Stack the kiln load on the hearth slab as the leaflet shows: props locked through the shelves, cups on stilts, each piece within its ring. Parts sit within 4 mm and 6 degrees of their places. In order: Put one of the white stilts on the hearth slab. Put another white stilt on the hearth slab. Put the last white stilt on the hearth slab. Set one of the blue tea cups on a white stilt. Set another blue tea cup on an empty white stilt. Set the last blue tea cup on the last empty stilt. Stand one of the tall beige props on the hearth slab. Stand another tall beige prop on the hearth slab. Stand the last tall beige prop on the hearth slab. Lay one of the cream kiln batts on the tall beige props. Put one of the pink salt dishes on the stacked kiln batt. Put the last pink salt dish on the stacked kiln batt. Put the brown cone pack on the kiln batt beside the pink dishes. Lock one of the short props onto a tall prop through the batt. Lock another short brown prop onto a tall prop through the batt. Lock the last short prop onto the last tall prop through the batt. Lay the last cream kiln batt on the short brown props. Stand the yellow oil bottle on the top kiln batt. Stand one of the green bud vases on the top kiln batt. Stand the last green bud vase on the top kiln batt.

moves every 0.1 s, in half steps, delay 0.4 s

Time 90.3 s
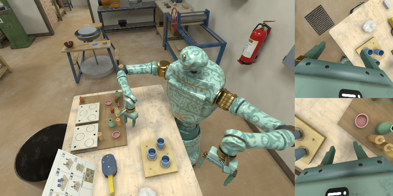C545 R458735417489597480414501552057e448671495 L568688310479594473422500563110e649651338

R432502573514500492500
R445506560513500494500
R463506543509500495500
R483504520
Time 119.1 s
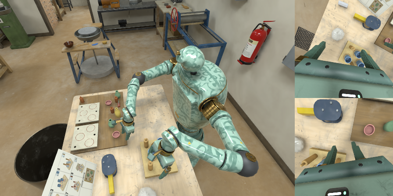C545 R452724392476596487454500589047e482667469 L496688325468594488465500594110e580651308

B503512437
B503511444
B503509453
B502508461
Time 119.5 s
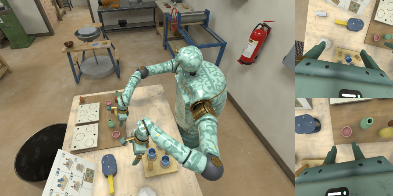C545 R443725417473596493475500597047e488667486 L471688342466594495487500599110e549651307

B502506469
B501504479
B500502490
hold
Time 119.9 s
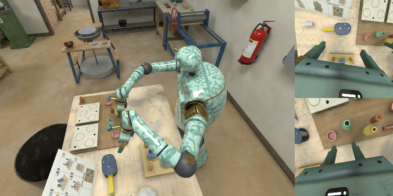C545 R439725435473596497489500599047e495667496 L456688357466594500502501600110e528651310

hold
hold
R502498506
R512490528500502500500
